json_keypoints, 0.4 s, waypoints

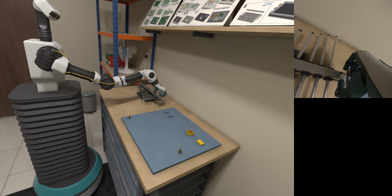R 737 -229 81, 1 0 -100, 97 -26 1, 14, tips 17 26 106, 17 67 108, 6 43 73, -10 39 64, -21 38 58. Base. Camera 154 -1070 542, 44 79 -42, 89 -45 9
{"arm": {"points": [736.0, -229.3, 201.2, 720.5, -224.3, 81.1, 753.3, -233.1, 81.3], "thumb": [17.1, 26.3, 106.1], "index": [17.4, 67.3, 108.3], "middle": [5.8, 43.3, 73.4], "ring": [-9.5, 39.2, 63.9], "little": [-21.2, 38.5, 58.0]}, "base": [0.0, 0.0, 0.000]}

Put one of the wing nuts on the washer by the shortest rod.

{"arm": {"points": [735.1, -231.1, 213.2, 719.1, -225.9, 93.1, 752.9, -235.1, 93.3], "thumb": [17.1, 26.4, 106.0], "index": [17.4, 67.3, 108.2], "middle": [5.7, 43.3, 73.6], "ring": [-9.6, 39.3, 64.6], "little": [-21.2, 38.6, 59.6]}, "base": [0.0, 0.2, 0.000]}
